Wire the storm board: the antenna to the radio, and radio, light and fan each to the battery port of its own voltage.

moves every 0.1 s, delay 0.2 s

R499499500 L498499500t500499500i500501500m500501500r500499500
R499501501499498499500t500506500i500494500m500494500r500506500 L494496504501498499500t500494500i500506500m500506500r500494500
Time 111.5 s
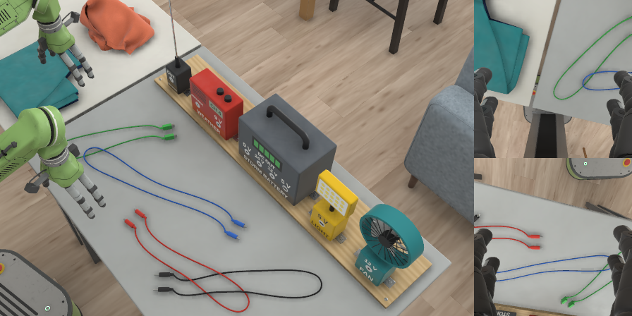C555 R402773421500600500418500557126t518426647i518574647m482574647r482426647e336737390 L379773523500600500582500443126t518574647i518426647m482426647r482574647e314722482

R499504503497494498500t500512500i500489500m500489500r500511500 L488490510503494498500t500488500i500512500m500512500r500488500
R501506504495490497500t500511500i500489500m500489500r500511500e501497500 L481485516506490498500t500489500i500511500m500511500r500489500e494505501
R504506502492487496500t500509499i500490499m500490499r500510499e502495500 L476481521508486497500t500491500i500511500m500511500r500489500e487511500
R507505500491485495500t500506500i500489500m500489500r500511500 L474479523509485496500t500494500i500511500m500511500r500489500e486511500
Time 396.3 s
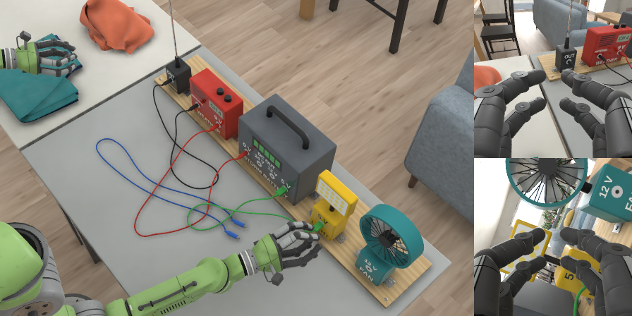C555 R544795404594493534520591464015t518485646i518515646m482516646r482484647e416796348 L377781541590528532534500406015t518516647i518484647m482484646r482516647e329763444

R488500512486511499500
R487500512486511500500
R486501511485511501500
R484500510485511501500
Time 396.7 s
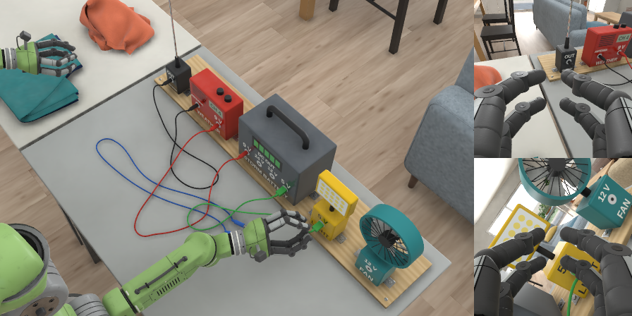C555 R539795410598496518514580442015t518485646i518515646m482516646r482484647e417794351 L377781541590528532534500406015t518516647i518484647m482484646r482516647e329763444

R483500508486511502500
R482500507486511503500
R480501505486511505500
R479501504486511505500
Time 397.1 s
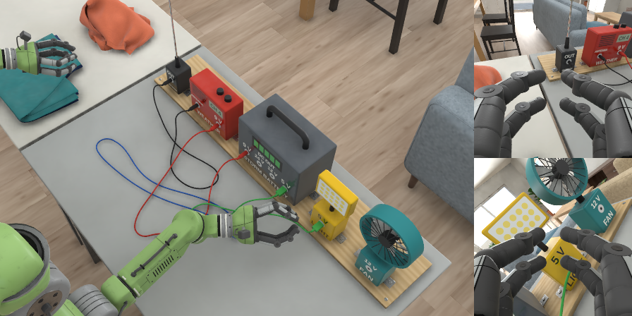C555 R531796414600500500500563423015t518485646i518515646m482516646r482484647e418790357 L377781541591528532534500406015t518516647i518484647m482484646r482516647e329763444

R478502503486511506500
R476502503487511507500
R474502502487511508500
R473503501488511509500
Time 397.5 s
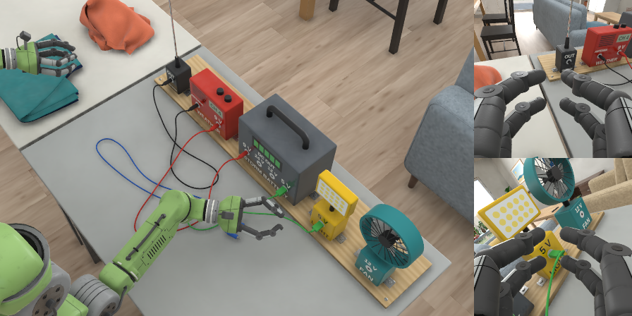C555 R521797416598507483482545412015t518485646i518515646m482516646r482484647e419788362 L376781541591528532534500406015t518516647i518484647m482484646r482516647e329763444

R472504501489511510500
R471505501489510511500
R469507503490510512500
R468510505490509513500
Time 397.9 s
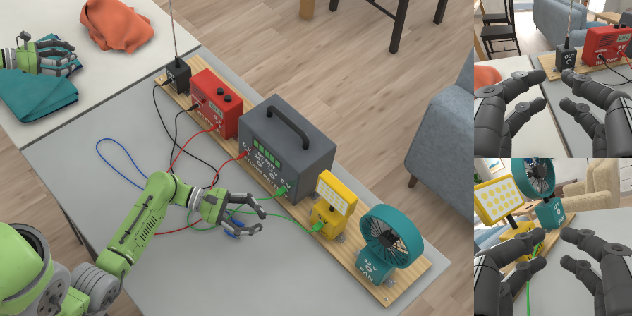C555 R509799417593515466464524410015t518485646i518515646m482516646r482484647e418784368 L376781541591528532534500406015t518516647i518484647m482484646r482516647e329763444

R468511510492507512500
R471513515494505510500
R481515514497503507500
R492514509499501503500
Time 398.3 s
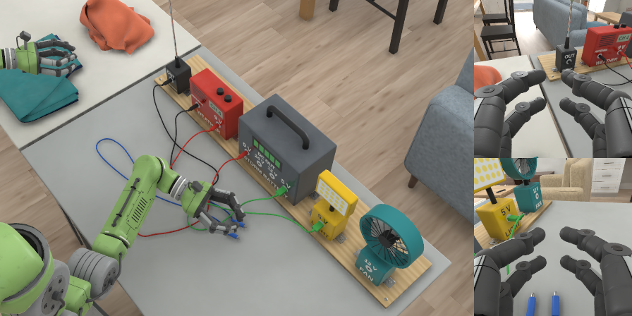C555 R494804420585525454451504413015t518485646i518515646m482516646r482484647e418780377 L376781541590528532534500406015t518516647i518484647m482484646r482516647e329763444

R498509503
hold
hold
hold
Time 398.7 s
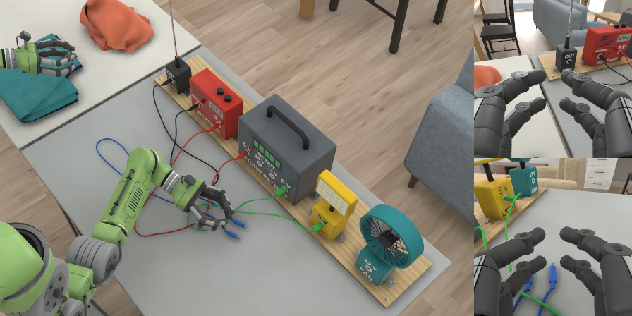C555 R491809424583527452450500414015t518485646i518515646m482516646r482484647e418780380 L376781541591528532534500406015t518516647i518484647m482484646r482516647e329763444

hold
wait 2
R501500498
hold
hold
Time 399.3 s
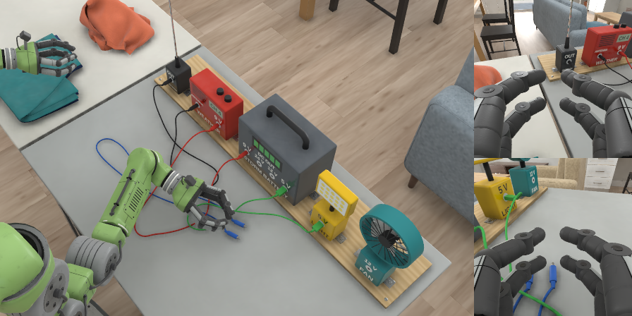C555 R491809424583527452450501413015t518485646i518515646m482516646r482484647e418780380 L376781541591528532534500406015t518516647i518484647m482484646r482516647e329763444

R500499499
hold
R500506499
R501517500
R501526500
R500529500
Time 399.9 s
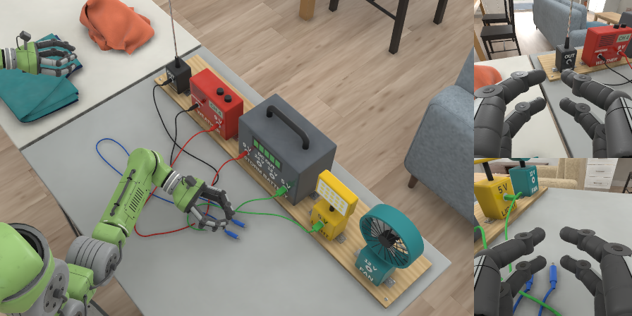C555 R491811424583527452450501414015t518485646i518515646m482516646r482484647e418781381 L376781541591528532534500406015t518516647i518484647m482484646r482516647e329763444

R500525499
R500517499
R500509499
hold
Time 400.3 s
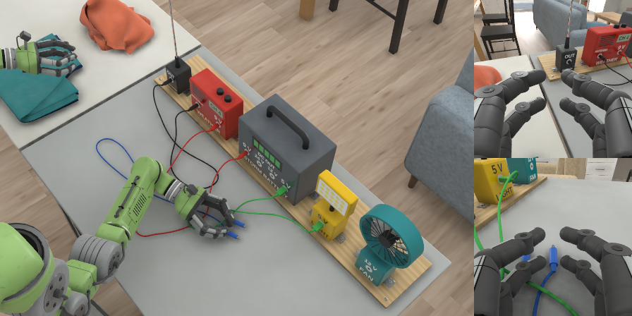C555 R491822424583527452450500414015t518485646i518515646m482516646r482484647e419783383 L376781541591528532534500406015t518516647i518484647m482484646r482516647e329763444

R500501498500500501500
Rr500501500
hold
Rt500504500i500495500m500495500r500505500
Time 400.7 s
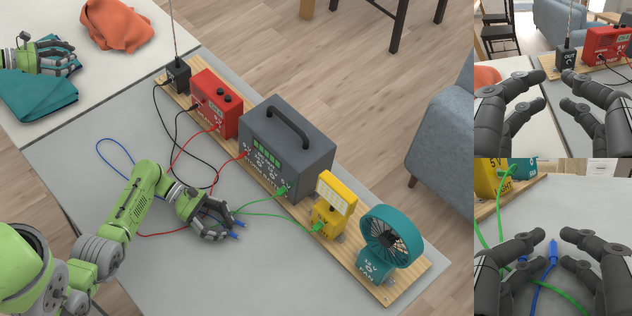C555 R491823424583527452450501414015t518485646i518515646m482516646r482484647e419783384 L376781541591528532534500406015t518516647i518484647m482484646r482516647e329763444

hold
Rt500504500i500495500r500505500
Rt500504500i500495500m500494500r500506500
Rt500504500i500495500r500506499
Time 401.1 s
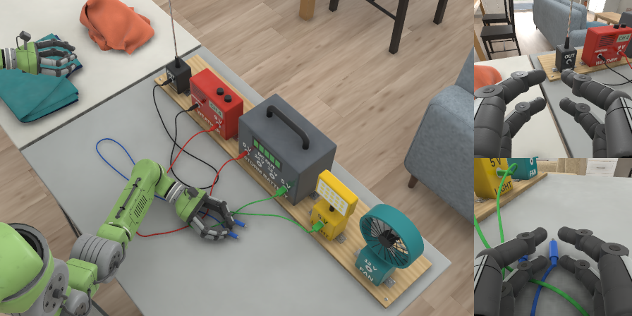C555 R491823424583527452450500414007t518488646i518512647m482514647r482487647e419783384 L376781541591528532534500406015t518516647i518484647m482484646r482516647e329763444

Rt500504500i500495500m500494499r500507499
Rt500504500i500495500m500493499r500507499
Rt500505500i500495500m500498499r500504499
Rt500505500i500494499m500498499r500501499
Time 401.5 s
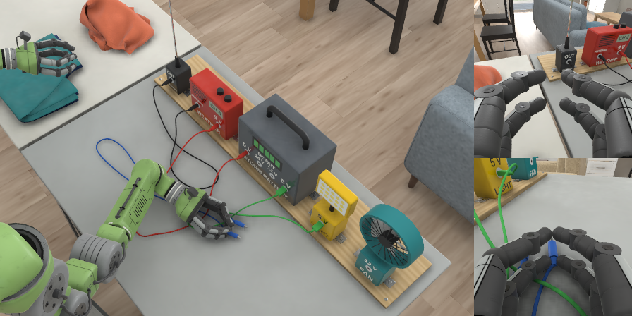C555 R491823424583527452450500414000t518493647i518507647m482511648r482490647e419783384 L376781541591528532534500406015t518516647i518484647m482484646r482516647e329763444

Rt500506500
Rt500505497i500492496m500492497r500508497
Rt500512493i500481490m500481492r500518492
Rt500520489i500470483m500471485r500529485
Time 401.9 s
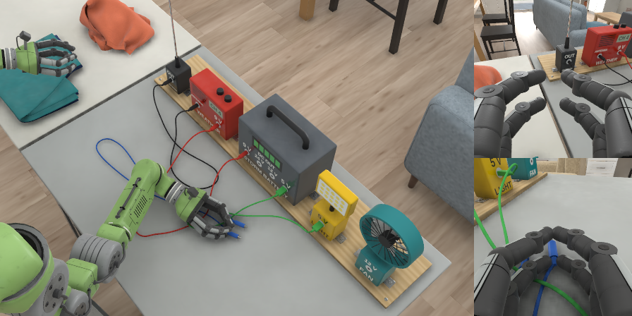C555 R491823424583527452450500414000t518495648i518507648m482511647r482490647e419783383 L376781541591528532534500406015t518516647i518484647m482484646r482516647e329763444

Rt500524486i500465477m500465479r500534479
Rr500534479
Rt500523486
hold
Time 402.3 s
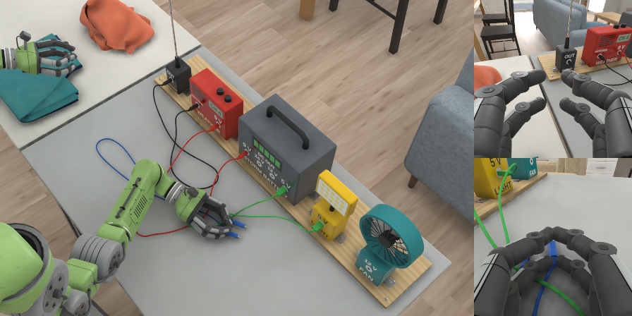C555 R491823424583527452450500414000t518496647i518505647m482510647r482493646e419783384 L376781541591528532534500406015t518516647i518484647m482484646r482516647e329763444

hold
hold
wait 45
R499487498
R499472497
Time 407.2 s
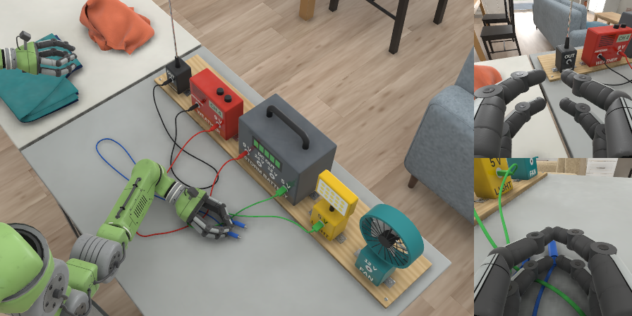C555 R491823424583527452450500414000t518496647i518505648m482510647r482493646e419783384 L376781541591528532534500406015t518516647i518484647m482484646r482516647e329763444

R499457497501501501500
R501451494
R512455485499499497500
R524464474498498494500
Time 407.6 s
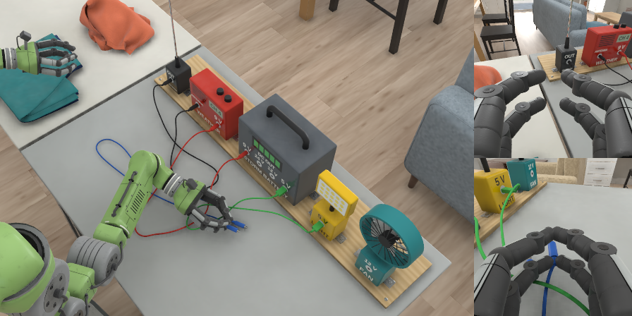C555 R491807423583529452449500414000t518496647i518505648m482510647r482493646e418779380 L376781541591528532534500406015t518516647i518484647m482484646r482516647e329763444

R533474468497496491500
R539481467497493489500
R542486467497491487500
R544489468497490486500
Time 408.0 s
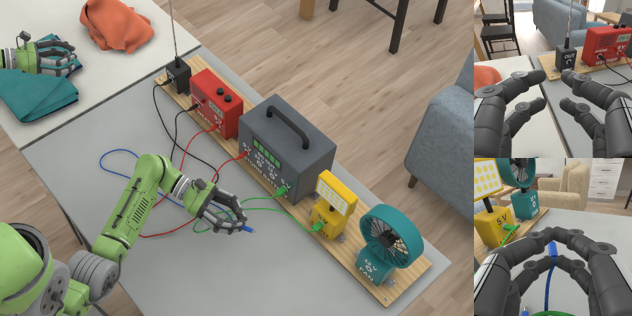C555 R505795411588518457456503410000t518496647i518505648m482510647r482493646e418782368 L377781541591528532533500406015t518516647i518484647m482484646r482516647e329763444

R546494470497488487500
R547498471497487488500
R547504471497485490500
R547508472498483493500
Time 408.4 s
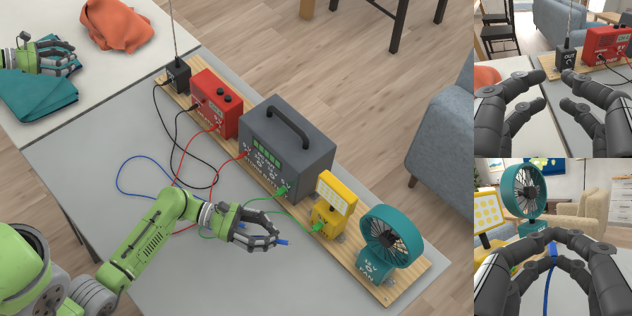C555 R525790399596499471471506404000t518496647i518505648m482510647r482493646e417787356 L376781541591528532534500406015t518516647i518484647m482484646r482516647e329763444

R546512472498482496500
R545513473497482499500
R540512474497481503500
R534509476497480505500
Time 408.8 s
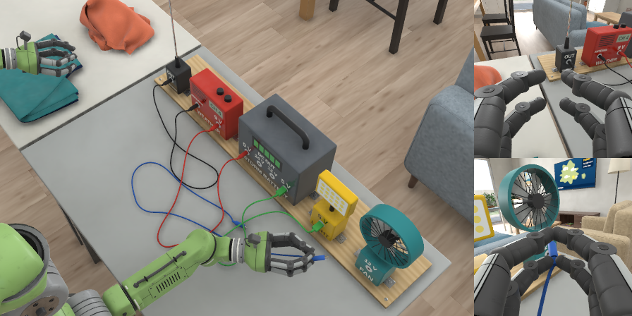C555 R545794388600492496496503400000t518496647i518505648m482510647r482493646e418790350 L376781541591528532534500406015t518516647i518484647m482484646r482516647e329763444

R526505479497481506500
R519502482496482506500
R513501485496482507500
R509503487496482509500e516479493
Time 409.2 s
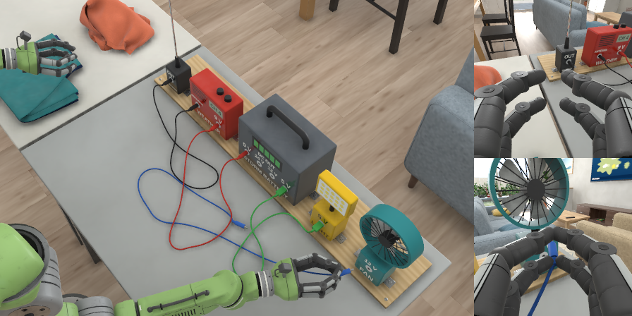C555 R558796381597500524524498403000t518496647i518505648m482510647r482493646e422788347 L377781541591528532534500406015t518516647i518484647m482484646r482516647e329763444

R505507489496483510500
R504513491495485512500
R506520492495487513500
R508523494496489512500
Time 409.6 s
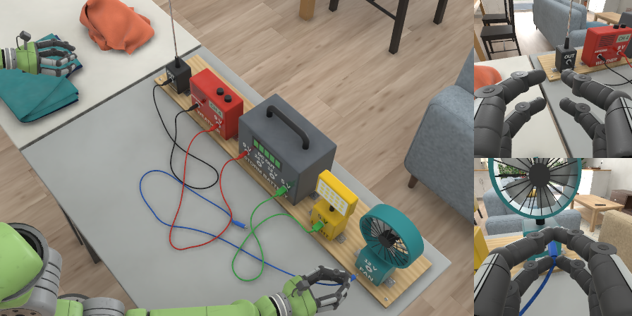C555 R560799377589513544545498411000t518496647i518505648m482510647r482493646e427782345 L377781541591528532534500406015t518516647i518484647m482484646r482516647e329763444

R509521501497492507500
R508515507499496503500
R504507506
R500501502
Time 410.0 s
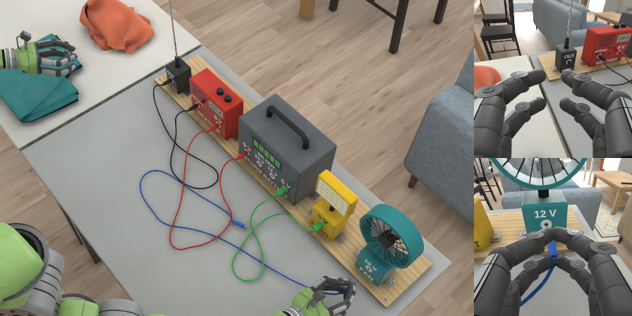C555 R564809377579527556558500418000t518496647i518505648m482510647r482493646e439778343 L377781541590528532534500406015t518516647i518484647m482484646r482516647e329763444

hold
hold
hold
hold
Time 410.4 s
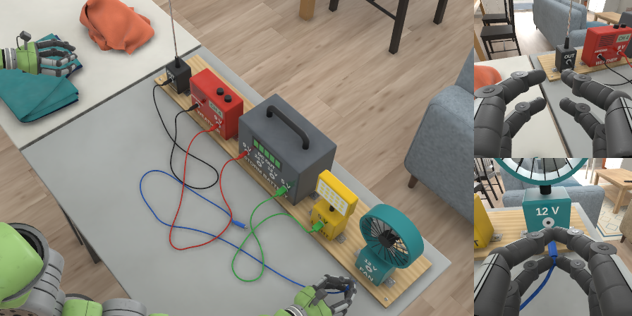C555 R564810378579527556558500418000t518496647i518505648m482510647r482493646e439778343 L377781541591528532534500406015t518516647i518484647m482484646r482516647e329763444

hold
hold
hold
hold
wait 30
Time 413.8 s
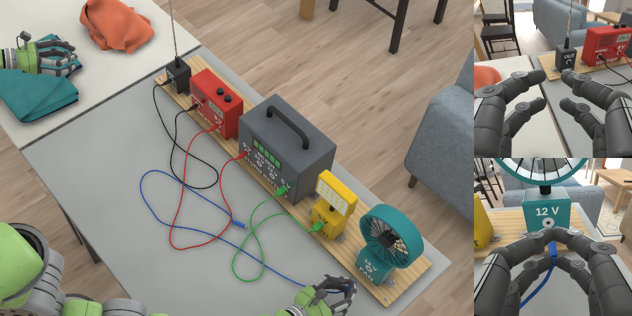C555 R564810378579527556558500418000t518496647i518505648m482510647r482493646e439778343 L377781541591528532534500406015t518516647i518484647m482484646r482516647e329763444

hold
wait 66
R506499506502499498500t500526483i500461472m500461474r500537475
R513499511503499496500t500529480i500457467m500457469r500541470
R514500512503499496500t500530480i500456466m500456468r500542469
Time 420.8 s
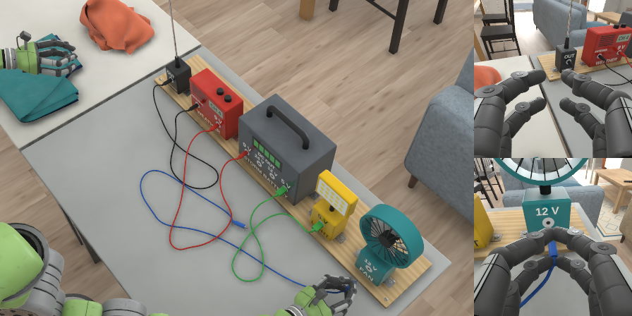C555 R565809379579526556558501419000t518496647i518505647m482510647r482493646e440778344 L377781541591528532534500406015t518516647i518484647m482484646r482516647e329763444

R513500512t500530480
R510499509t500530479i500456465
R507499506
R504499504
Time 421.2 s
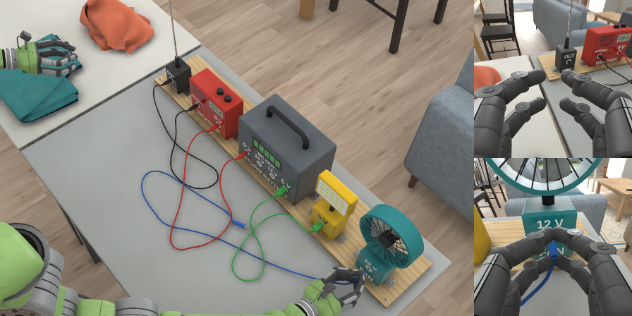C555 R571810384579521558559501419000t518496646i518505647m482510647r482493646e447779345 L377781541590528532534500406015t518516647i518484647m482484646r482516647e329763444

R504498504
hold
R503499502r500542469
hold
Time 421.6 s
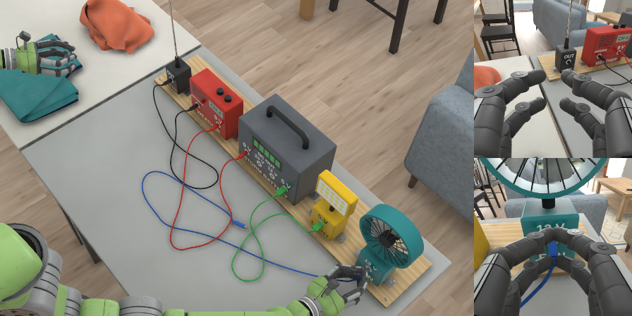C555 R572809385579522558559501419000t518496646i518505647m482510647r482493646e448779346 L376781541591528532534500406015t518516647i518484647m482484646r482516647e329763444

hold
hold
R503498502
R505498504
R506498505
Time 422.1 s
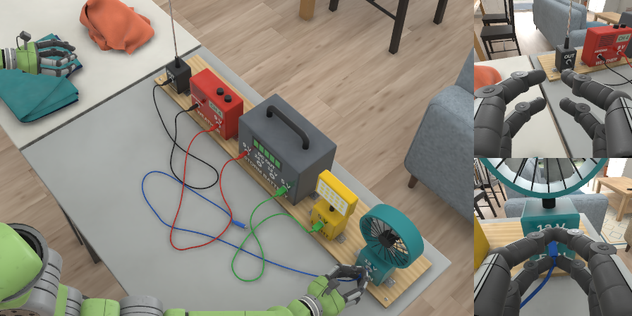C555 R573810386579522558559501419000t518496646i518505647m482510647r482493646e448779346 L377781541591528532534500406015t518516647i518484647m482484646r482516647e329763444

R507498505m500456468
hold
hold
hold
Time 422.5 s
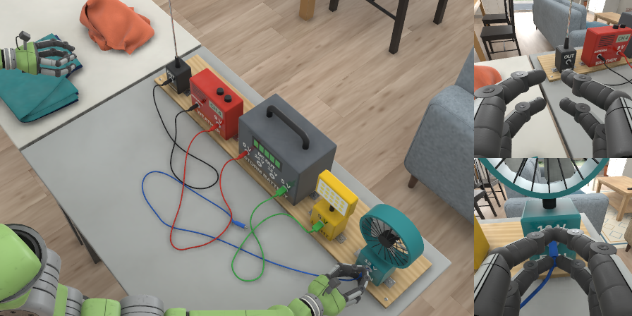C555 R573810386579522558559501419000t518496646i518505647m482510647r482493646e450778346 L376781541591528532534500406015t518516647i518484647m482484646r482516647e329763444

hold
R503498501
R502498500
R501498499
R500498499
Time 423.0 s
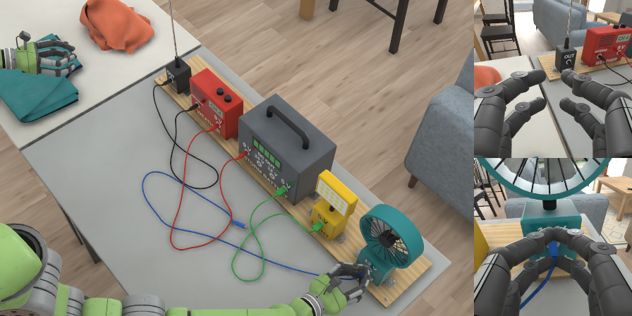C555 R574810387579522558559501419000t518496646i518505647m482510647r482493646e450778346 L376781541591528532534500406015t518516647i518484647m482484646r482516647e329763444

R499499499
hold
hold
Rt500526482i500460470m500459472r500538473
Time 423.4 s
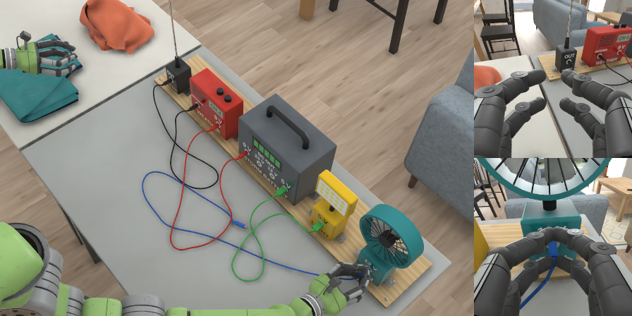C555 R574810387579522558559501419000t518496646i518505647m482510647r482493646e449778346 L377781541590528532534500406015t518516647i518484647m482484646r482516647e329763444

Rt500512491i500478485m500476486r500522487
Rt500495499i500501497m500497497r500500498
Rt500489500i500510499m500506499r500491500
Rt500491501i500510501m500507500r500491501
R499499499r500492501
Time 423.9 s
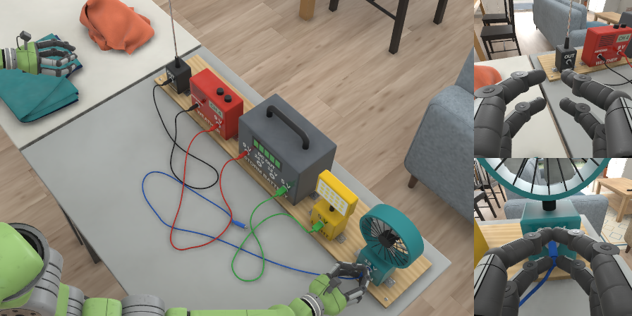C555 R574810386579521558559501419000t518492645i518506645m482510647r482491646e449779346 L377781541590528532534500406015t518516647i518484647m482484646r482516647e329763444

Rm500502501r500497501
hold
Ri500501500m500499500r500501500
hold
hold
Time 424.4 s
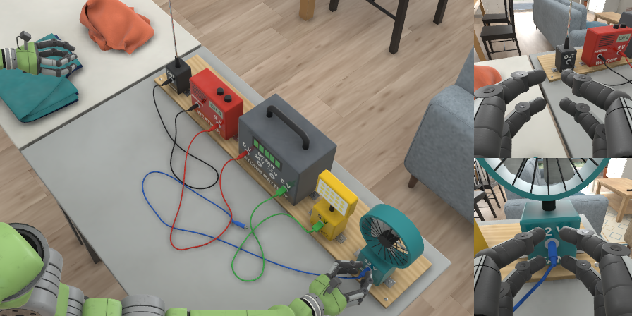C555 R574810386579521558559501419014t518485646i518515647m482516647r482484647e449779346 L377781541590528532534500406015t518516647i518484647m482484646r482516647e329763444

hold
hold
R498499500
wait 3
R492497488500502500500
R485494476500504500500
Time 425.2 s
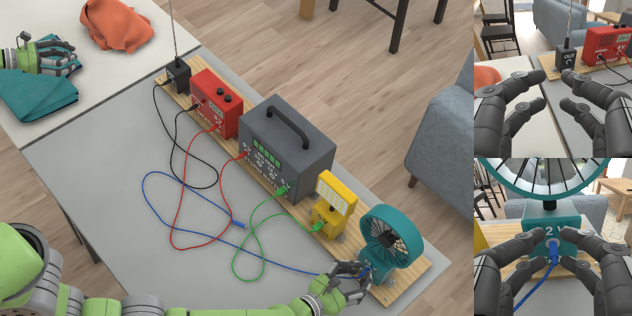C555 R573810386579521558559501419014t518485646i518515647m482516647r482484647e449779346 L377781541591528532534500406015t518516647i518484647m482484646r482516647e328763444

R480486468500505499500
R478479468500506499500
R479471484501505498500
R482467505503504496500
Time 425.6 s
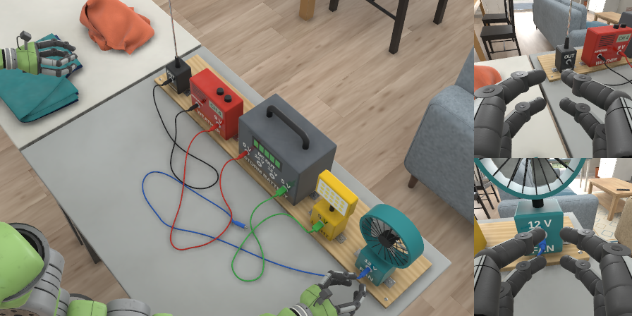C555 R567806376582521553554500416014t518485646i518515647m482516647r482484647e441779344 L377781541591528532534500406015t518516647i518484647m482484646r482516647e329763444

R485475523506506493500
R486487533508509490500e478510510
R483499538509512490500
R479508540509514492500
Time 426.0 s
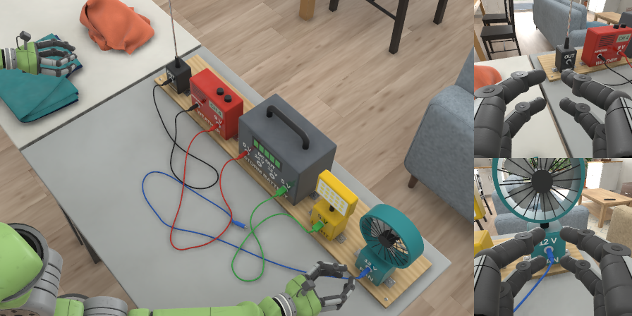C555 R559794382589510544544502410014t518485646i518515647m482516647r482484647e427779346 L377781541590528532534500406015t518516647i518484647m482484646r482516647e329763444

R474512542507516494500
R469510542505517497500
R464505540504517499500
R461500535503518501500
